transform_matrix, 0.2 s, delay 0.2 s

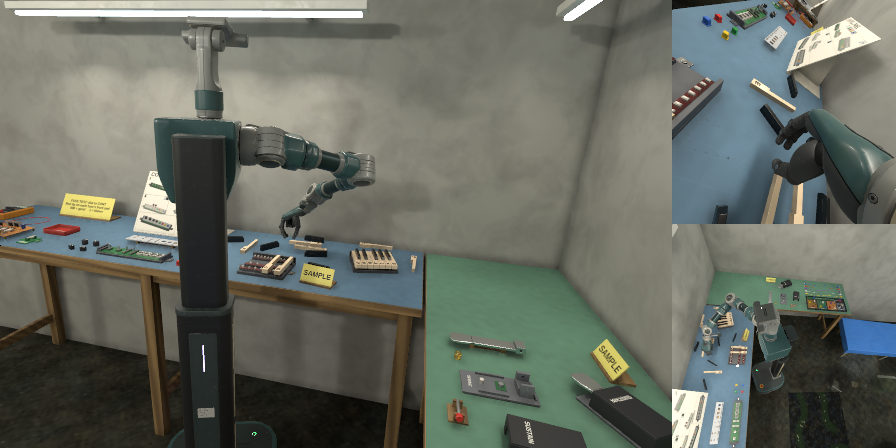R 496 -236 69, 2 3 -100, 43 90 4, 22, tips 15 28 124, 24 65 126, 6 65 125, -10 40 66, -21 39 60. Base. Camera -1089 -217 590, 95 -13 -28, -12 -99 5
matrix: -0.903 0.428 0.016 0.496 0.429 0.903 0.035 -0.236 0.000 0.038 -0.999 0.069; gripper: 0.022; thumb: 0.015 0.028 0.124; index: 0.024 0.065 0.126; middle: 0.006 0.065 0.125; ring: -0.010 0.040 0.066; little: -0.021 0.039 0.060
base: 0.000 0.000 0.000

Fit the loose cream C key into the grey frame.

matrix: -0.497 0.867 0.042 0.535 0.868 0.497 0.020 -0.375 -0.004 0.046 -0.999 0.069; index: 0.024 0.064 0.125; middle: 0.006 0.064 0.125; little: -0.022 0.039 0.059
